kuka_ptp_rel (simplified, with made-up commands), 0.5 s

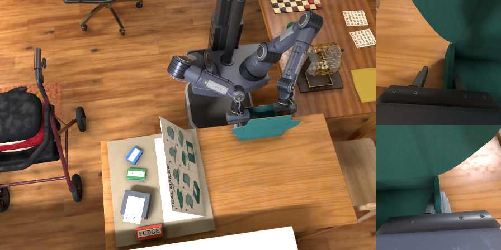R joints 11 35 54 110 -82 60 82, 498 -58 876, 57 1 -82, -1 -100 -2, 9. L joints 0 10 16 118 -59 35 53, 484 187 885, 57 4 -82, 0 -100 -4, 51. Torso joints 359. Base. Camera 1148 -443 2575, -39 7 -92, 14 99 2

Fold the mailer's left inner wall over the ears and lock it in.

R: PTP_REL {A1 0.01, A2 0.07, A3 -0.03, A4 -0.07, A5 -0.02, A6 -0.01, A7 -0.05}
R: GRIP(6.5)
L: PTP_REL {A1 -0.17, A2 1.41, A3 -1.16, A4 1.30, A5 -3.61, A6 -1.90, A7 3.48}
L: GRIP(50.0)
SET_base({forward 0.1, left 0.2, turn_left 0.04})
